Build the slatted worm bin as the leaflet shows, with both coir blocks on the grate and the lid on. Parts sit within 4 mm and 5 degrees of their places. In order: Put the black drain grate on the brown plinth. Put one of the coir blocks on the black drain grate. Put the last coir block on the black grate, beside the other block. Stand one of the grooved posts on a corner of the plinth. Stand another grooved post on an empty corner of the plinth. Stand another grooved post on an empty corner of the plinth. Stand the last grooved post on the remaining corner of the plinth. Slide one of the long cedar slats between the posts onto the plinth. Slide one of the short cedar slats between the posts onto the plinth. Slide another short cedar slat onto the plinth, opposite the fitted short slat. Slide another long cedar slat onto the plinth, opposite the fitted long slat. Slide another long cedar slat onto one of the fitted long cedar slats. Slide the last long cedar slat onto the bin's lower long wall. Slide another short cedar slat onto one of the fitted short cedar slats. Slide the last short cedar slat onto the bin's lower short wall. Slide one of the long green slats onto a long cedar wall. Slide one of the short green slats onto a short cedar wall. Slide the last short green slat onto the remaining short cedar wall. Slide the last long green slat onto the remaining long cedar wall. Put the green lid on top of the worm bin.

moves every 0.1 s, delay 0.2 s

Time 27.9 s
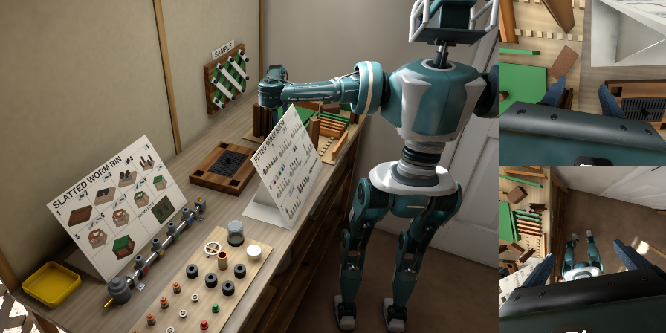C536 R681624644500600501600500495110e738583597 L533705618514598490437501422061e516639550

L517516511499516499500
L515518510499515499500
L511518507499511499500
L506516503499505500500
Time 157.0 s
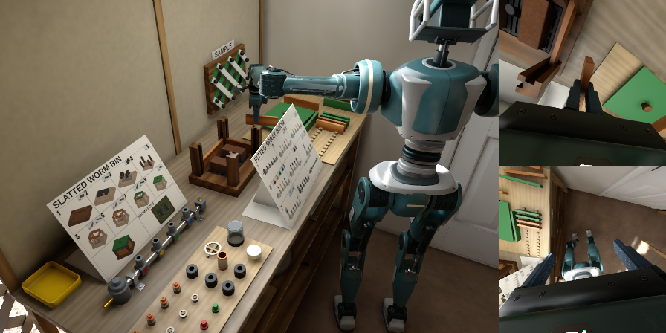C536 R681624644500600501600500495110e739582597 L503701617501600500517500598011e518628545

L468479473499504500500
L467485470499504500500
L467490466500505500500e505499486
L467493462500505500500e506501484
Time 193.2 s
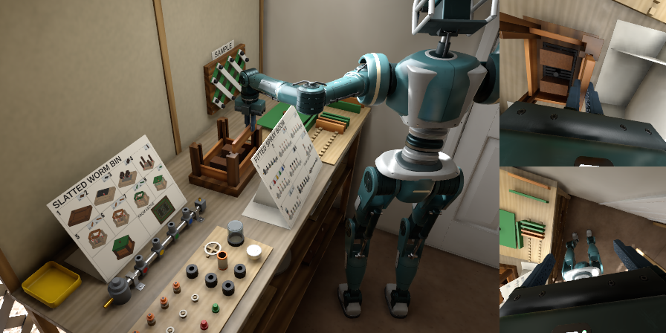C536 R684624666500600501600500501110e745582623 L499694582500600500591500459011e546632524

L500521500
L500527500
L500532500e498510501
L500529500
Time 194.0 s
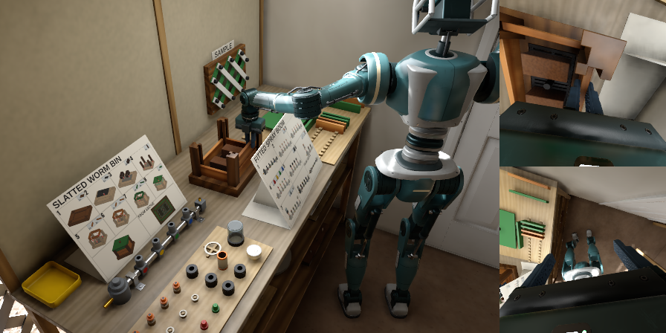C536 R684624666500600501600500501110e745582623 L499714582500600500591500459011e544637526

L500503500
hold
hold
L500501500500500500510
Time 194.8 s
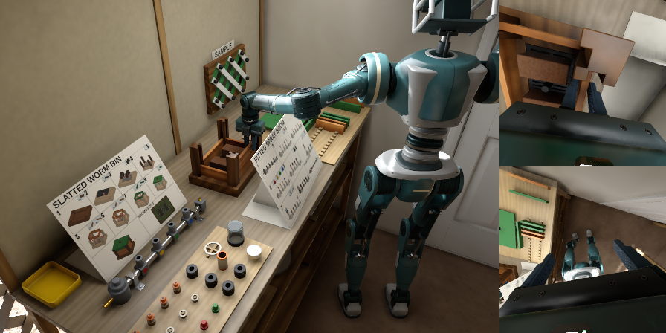C536 R684624666500600501600500501110e745582623 L499716582500600500591500459020e543637527

L500489500
L501479500e503496497
L502468503500501500500e504494496
L505462506500502500500e504492496
L509464512501504501500
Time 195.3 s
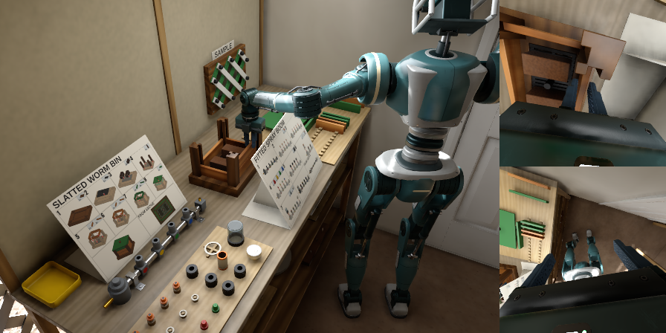C536 R684624666500600501600500501110e745582623 L499711582500600500591500459020e544636526

L514471520501506502500
L521478528501509502500
L526484535501511502510
L529489538502512502500e490502512
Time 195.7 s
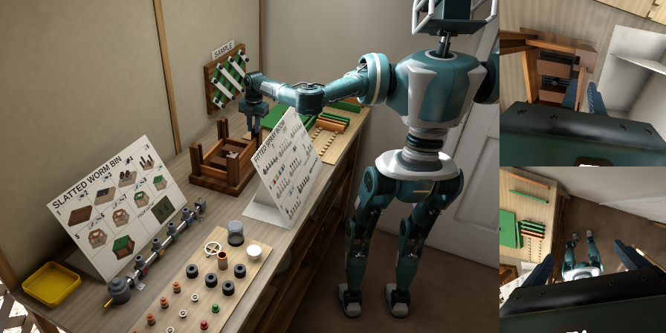C536 R684624666500600501600500501110e745582623 L503696588498600501589502454020e545633525

L530492539502512502500e488505514
L531494540503512503500
L531497540503512503500
L532498540503513502500
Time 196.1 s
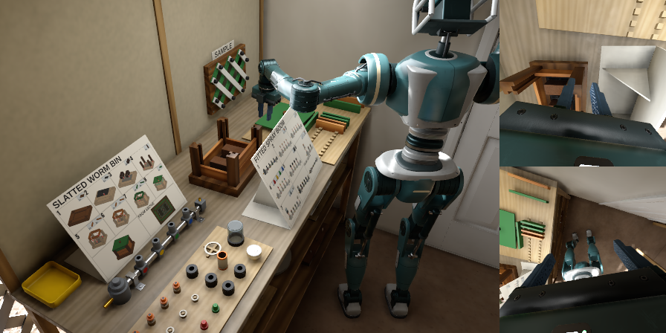C536 R684624666500600501600500501110e745582623 L515691604495600504579506439030e541632530

L533498540503513502500
L533500538503512502500e484507532
L533503538503512502500
L533506537503512502500
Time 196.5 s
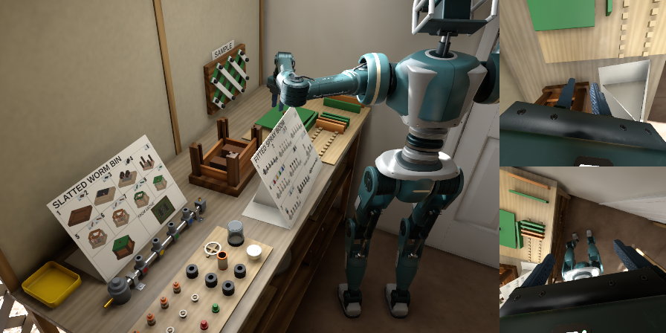C536 R684624666500600501600500501110e745582623 L529689621492599509565512425030e534632541

L534509537503513501500
L534510537503513501500
L534511537503512501500
L535511536504512501500
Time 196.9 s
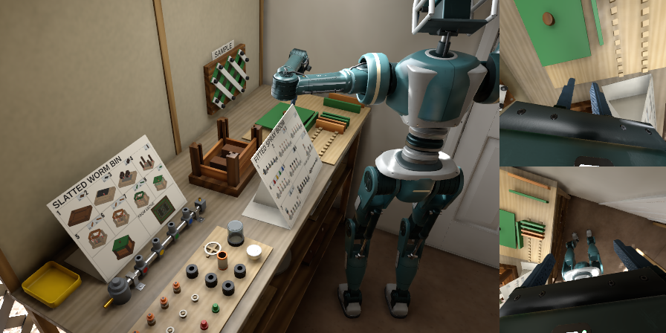C536 R684624666500600501600500501110e745582623 L543692638492599515550517415030e528635557

L536511536504513501500
L535510535504512501500
L536510535504512501500
L537511535504513501500
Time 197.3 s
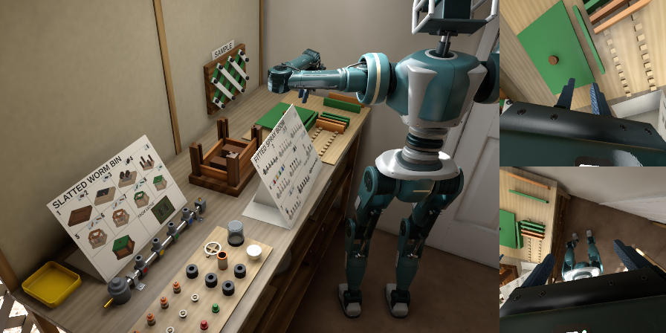C536 R684624666500600501600500501110e745582623 L559697654493597521532522408030e525638577

L536510534504512501500
L537510533503512500500
L537511533503513500500
L538511533504513500500e518509539
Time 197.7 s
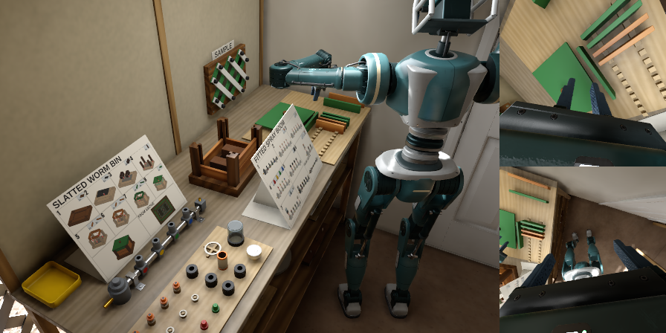C536 R684624666500600501600500501110e745582623 L574701670496596528515528405030e528643598

L538510533504512500500e519505537
L539509534505512499500e522508535
L539510533504512499500e524510533
L539510531504512499500
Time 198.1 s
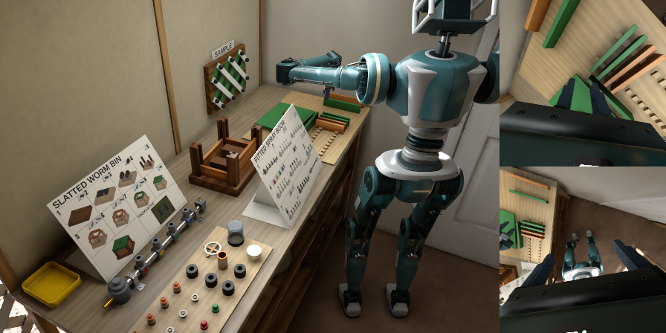C536 R684624666500600501600500501110e745582623 L591706684502595532496532405030e535647615

L540510531504513499500
L540510531504513499500
L541511530504512499500
L541511530504512499500
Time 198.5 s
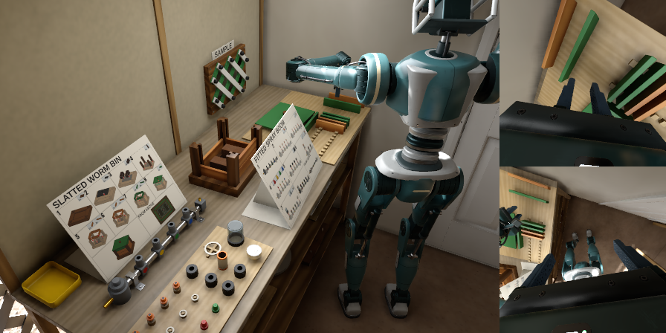C536 R684624666500600501600500501110e745582623 L608711699509593537479538410030e547652629

L540510529503512499500
L536511526503511498500
L530513521503509498500
L519513513502506499500
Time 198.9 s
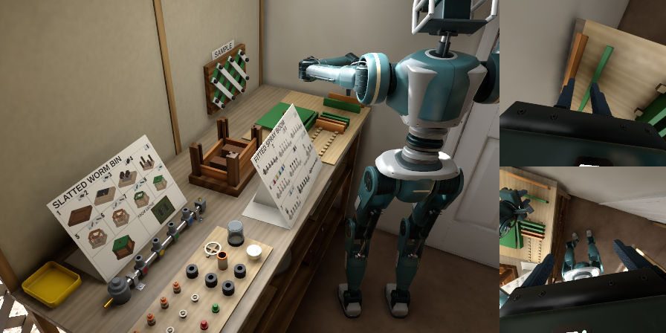C536 R684624666500600501600500501110e745582623 L626715712518591538464542417030e561656641

L509512506501503499500
L502510502
L500510501
L500509500
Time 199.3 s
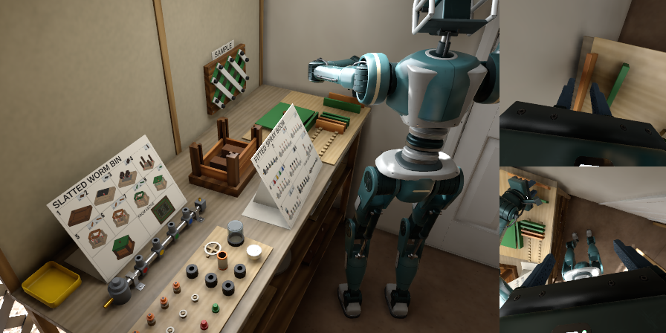C536 R684624666500600501600500501110e745582623 L636721718523589539457545422030e570660645

L500508500
L500505500
L500503500
hold
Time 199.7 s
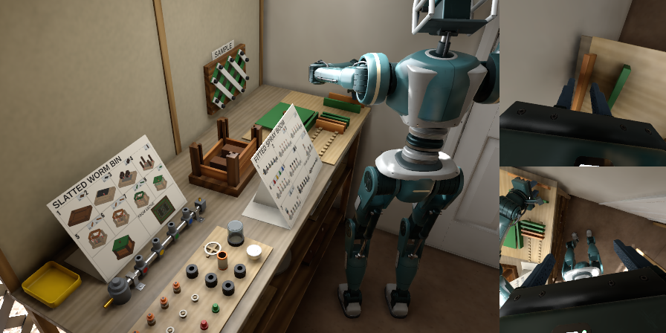C536 R684624666500600501600500501110e745582623 L636725719523589539457545422030e571661644

hold
hold
L500504502
L501508503
L503512505
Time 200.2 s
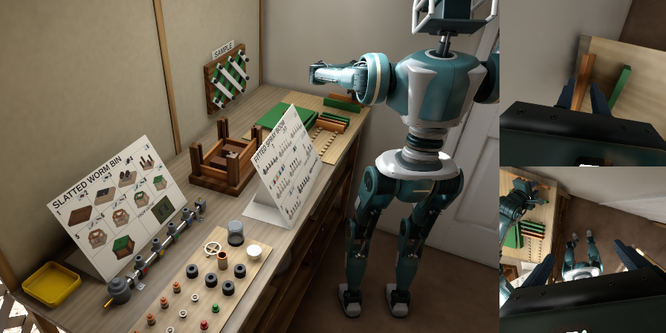C536 R684624666500600501600500501110e745582623 L636726719523589539457546422030e571662644

L504515507
L504516507
L503513506
L503509504
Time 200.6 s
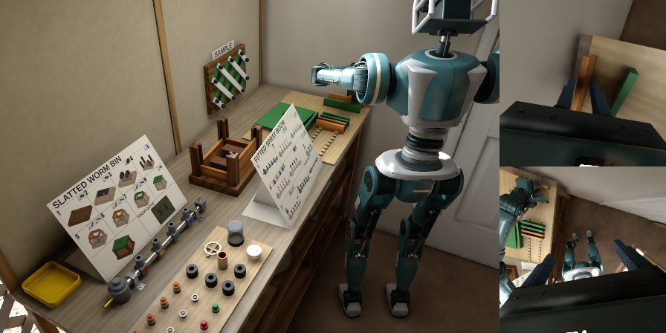C536 R684624666500600501600500501110e745582623 L637731721523589539457545422030e575664645

L501505502
L500502501
hold
hold
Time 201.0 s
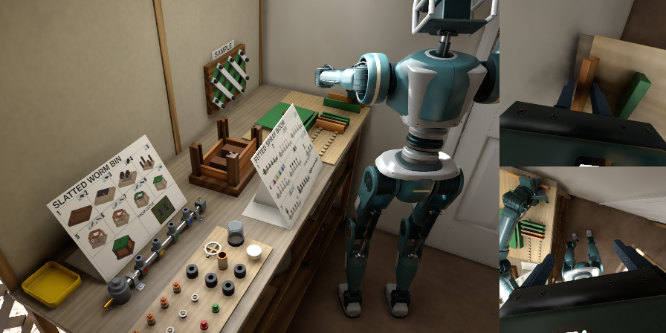C536 R684624666500600501600500501110e745582623 L638735723523589539457545422030e578666646

L500500500500500500470
hold
hold
hold
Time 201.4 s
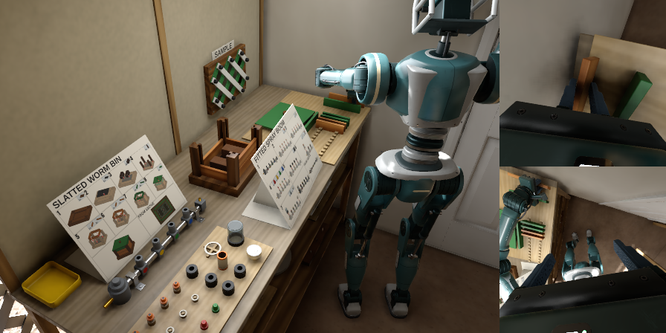C536 R684624666500600501600500501110e745582623 L638735723523589539457545422021e578666646

hold
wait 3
L500492500
L498484499
L491476494500498500500
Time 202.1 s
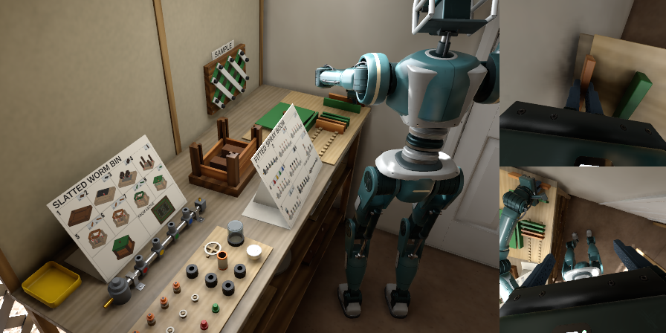C536 R684624666500600501600500501110e745582623 L638735723523589539457545422011e578666646

L483472488499495500500
L473472483498493501500
L466477478497491501500
L460482474497490501500
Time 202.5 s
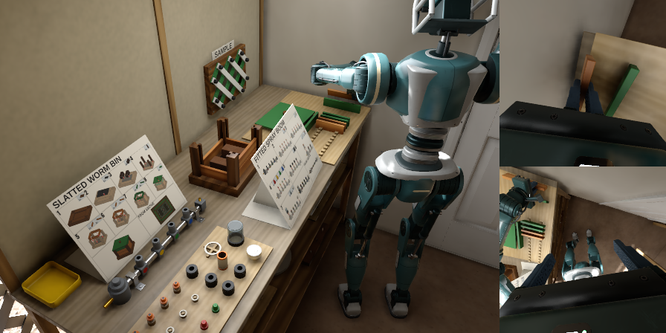C536 R684624666500600501600500501110e745582623 L634726720522589540460545420011e571662644

L457487471496489501500
L457491471496488501500
L456491471496488502500
L456491470496489501500e469486473
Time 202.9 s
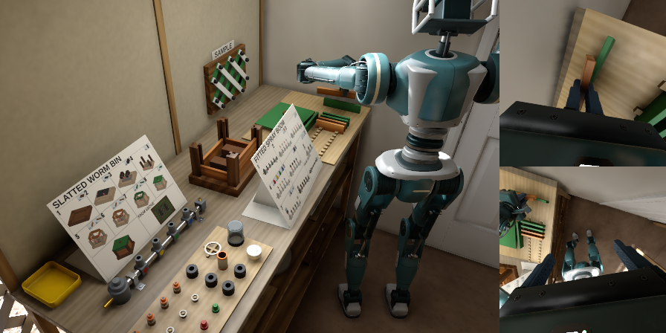C536 R684624666500600501600500501110e745582623 L618717709515591539471541414011e556657636

L456491470496489501500
L457492471496488501500
L457491471496488500500
L456491470496488500500
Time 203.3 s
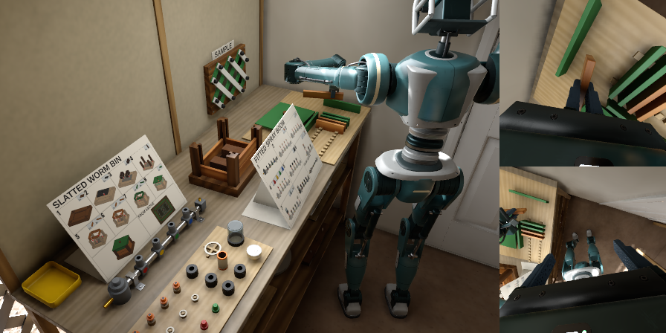C536 R684624666500600501600500501110e745582623 L598713696507593536486536408011e542651624

L456491470497488500500
L458491470497489500500
L457491470496489500500
L457491471496489500500
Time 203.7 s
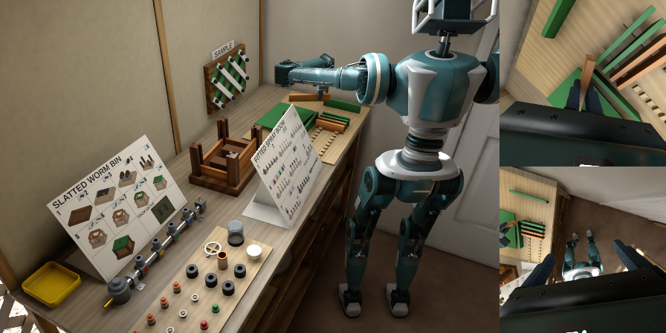C536 R684624666500600501600500501110e745582623 L580709683501595532503532405011e532647608

L457490471496488500500
L458490470496488500500
L458491470497489500500
L458491470497489499500
